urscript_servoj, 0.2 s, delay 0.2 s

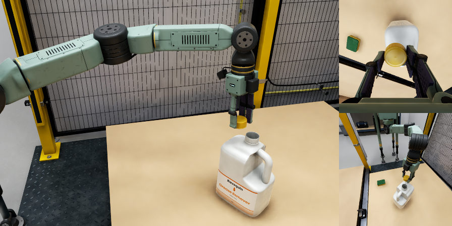R joints -26 100 93 50 77 90 -142, 909 -18 484, 3 -9 -100, 89 45 -1, 45. Torso joints 221. Camera 533 -704 953, 19 84 -51, 97 -23 0
servoj([-0.4500, 1.7383, 1.6167, 0.8786, 1.3402, 1.5743, -2.4760])
rq_move(158)
set_torso([0.221])

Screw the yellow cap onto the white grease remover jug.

servoj([-0.1983, 1.7337, 1.6434, 0.4616, 1.3612, 1.6073, -2.4219])
rq_move(190)
